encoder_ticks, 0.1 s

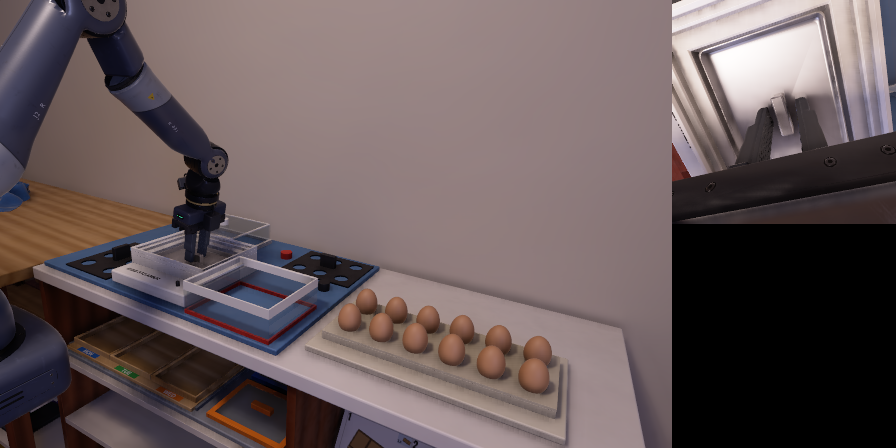R joints 3 43 90 16 48 -104, 517 24 60, 2 20 -98, 100 0 2, 26. Torso joints 547. Base. Camera -143 -667 426, 85 44 -29, 47 -88 6
2079,2535,3071,2229,2591,870,26,547,0,0,2048

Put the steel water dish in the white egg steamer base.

2077,2523,3070,2226,2603,876,26,547,0,0,2048
